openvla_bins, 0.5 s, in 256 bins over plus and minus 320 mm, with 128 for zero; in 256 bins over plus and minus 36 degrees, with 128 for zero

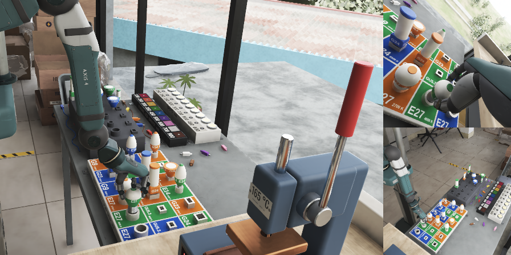R -170 196 1135, -10 90 42, 95 -3 30, 27, tips 15 17 124, 15 74 125, 6 45 62. Base. Camera 787, 10 -90 -42

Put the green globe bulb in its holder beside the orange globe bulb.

128 133 130 128 128 128 34 128 128 128 128 128 128 128 128 128 128 128 128
